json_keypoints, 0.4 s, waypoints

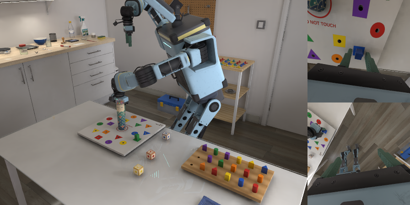R 361 -237 425, 0 0 -100, 0 -100 0, 110. L 480 67 43, -1 0 -100, 57 -82 0, 39. Base. Camera 615 1527 778, -21 -88 -42, -97 24 -1
{"right": {"points": [360.8, -237.3, 545.0, 360.9, -172.2, 425.1, 361.1, -302.2, 424.9]}, "left": {"points": [481.1, 67.3, 163.0, 497.0, 42.8, 42.9, 463.3, 91.4, 43.1]}, "base": [0.0, 0.0, 0.000]}

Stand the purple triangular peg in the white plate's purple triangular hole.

{"right": {"points": [360.8, -237.2, 545.3, 360.9, -172.2, 425.3, 360.9, -302.2, 425.3]}, "left": {"points": [480.3, 67.5, 173.8, 497.7, 41.6, 53.8, 462.5, 92.5, 53.7]}, "base": [0.1, -0.1, 0.000]}
